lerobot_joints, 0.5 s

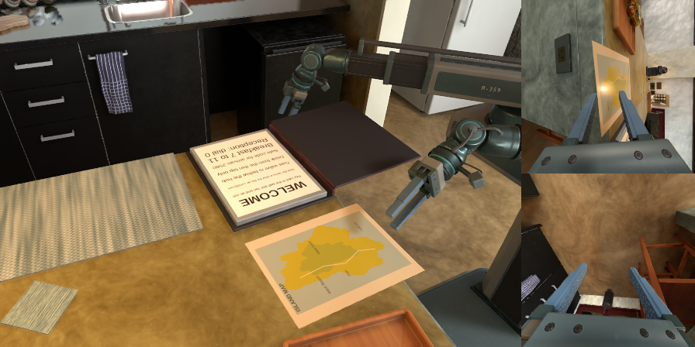R joints 44 83 88 0 -70 -26, 516 -628 897, 24 -24 -94, 33 93 -15, 80. L joints -35 2 8 -56 -54 -26, 593 -12 1014, 87 22 -45, 46 2 89, 40. Torso joints 632. Camera 1112 432 1609, -35 -71 -61, -90 43 1
{"right_j1.pos": 44.4, "right_j2.pos": 83.2, "right_j3.pos": 87.9, "right_j4.pos": 0.0, "right_j5.pos": -70.0, "right_j6.pos": -26.3, "right_grip.pos": 100, "left_j1.pos": -34.9, "left_j2.pos": 1.8, "left_j3.pos": 8.0, "left_j4.pos": -56.5, "left_j5.pos": -54.3, "left_j6.pos": -26.4, "left_grip.pos": 50, "t1.pos": 632.0}

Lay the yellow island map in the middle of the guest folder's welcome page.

{"right_j1.pos": 44.4, "right_j2.pos": 83.1, "right_j3.pos": 87.8, "right_j4.pos": 0.0, "right_j5.pos": -70.0, "right_j6.pos": -26.3, "right_grip.pos": 100, "left_j1.pos": -31.7, "left_j2.pos": 20.4, "left_j3.pos": 27.2, "left_j4.pos": -48.0, "left_j5.pos": -55.6, "left_j6.pos": -34.8, "left_grip.pos": 50, "t1.pos": 632.0}
